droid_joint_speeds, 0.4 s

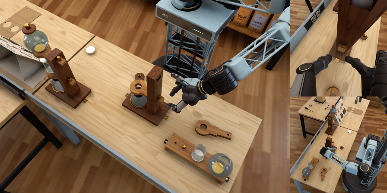R joints -97 80 -83 115 49 60 152, 546 246 205, 20 -57 -79, -92 -39 4, 40, tips 0 -33 176, 30 117 163, 0 30 178, -30 116 164. Torso joints 525. Camera 1036 486 1116, -40 -33 -86, -61 80 -2

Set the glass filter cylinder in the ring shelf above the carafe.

[-0.15, -0.42, 0.19, 0.20, 0.20, -0.65, -0.93, 0.51, 0.000, -0.034, 0.000, 0.000, 0.010, -0.008, 0.000, 0.037, 0.000, 0.000, 0.008, -0.007, 0.000]
